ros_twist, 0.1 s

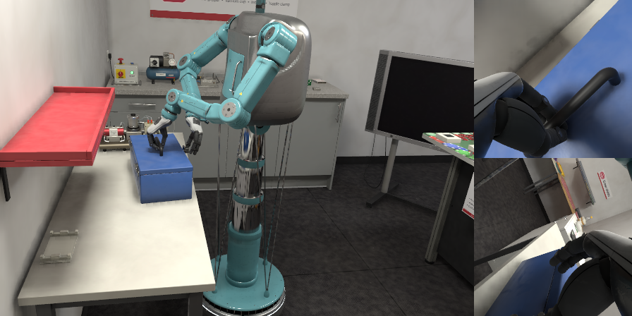R 289 26 142, 36 23 -91, -8 97 21, 83, tips 15 -4 124, 22 94 126, 4 94 125. L 417 27 158, -18 1 -98, -98 5 18, 0, tips 15 -42 123, 21 -50 124, 5 -46 123. Base. Camera 650 1617 768, -31 -87 -37, -95 31 6

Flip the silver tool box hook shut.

right_twist: {linear: {x: -0.002, y: -0.012, z: -0.005}, angular: {x: -0.02, y: 0.01, z: -0.02}}
right_gripper: {position: 0.068}
right_thumb: {thumb_x: 0.000, thumb_y: 0.000, thumb_z: 0.000}
right_index: {index_x: 0.000, index_y: 0.000, index_z: 0.000}
right_middle: {middle_x: 0.000, middle_y: 0.000, middle_z: 0.000}
left_twist: {linear: {x: 0.000, y: 0.000, z: 0.000}, angular: {x: 0.00, y: 0.00, z: 0.00}}
left_gripper: {position: 0.000}
left_thumb: {thumb_x: 0.000, thumb_y: 0.000, thumb_z: 0.000}
left_index: {index_x: 0.000, index_y: 0.000, index_z: 0.000}
left_middle: {middle_x: 0.000, middle_y: 0.000, middle_z: 0.000}
cmd_vel: {linear: {x: 0.000, y: 0.000}, angular: {z: 0.00}}
